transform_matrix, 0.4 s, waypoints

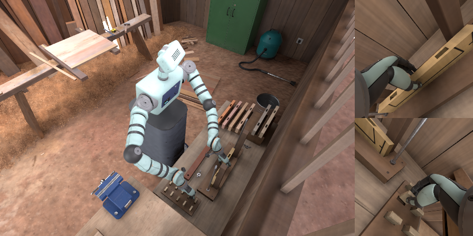R 538 -372 65, 0 0 -100, 100 0 0, 6, tips 13 31 104, 17 49 105, 3 49 105. L 605 -81 75, 3 -1 -100, -100 -5 -2, 27, tips 10 -26 105, 18 -65 105, 3 -66 106. Base. Camera 710 -736 1286, -38 51 -77, 80 60 0
right matrix: 0.000 1.000 0.002 0.538 1.000 0.000 0.000 -0.372 0.000 0.002 -1.000 0.065; gripper: 0.006; thumb: 0.013 0.031 0.104; index: 0.017 0.049 0.105; middle: 0.003 0.049 0.105
left matrix: 0.051 -0.998 0.025 0.605 -0.999 -0.051 -0.009 -0.081 0.010 -0.025 -1.000 0.075; gripper: 0.027; thumb: 0.010 -0.026 0.105; index: 0.018 -0.065 0.105; middle: 0.003 -0.066 0.106
base: 0.000 0.000 0.000

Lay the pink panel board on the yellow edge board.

right matrix: -0.008 1.000 0.010 0.534 1.000 0.008 -0.006 -0.334 -0.006 0.010 -1.000 0.108; gripper: 0.000; thumb: 0.013 0.037 0.103; index: 0.017 0.045 0.103; middle: 0.003 0.046 0.105
left matrix: 0.051 -0.998 0.025 0.578 -0.999 -0.051 -0.010 -0.039 0.011 -0.025 -1.000 0.129; gripper: 0.043; thumb: 0.012 -0.012 0.105; index: 0.017 -0.067 0.106; middle: 0.003 -0.066 0.105
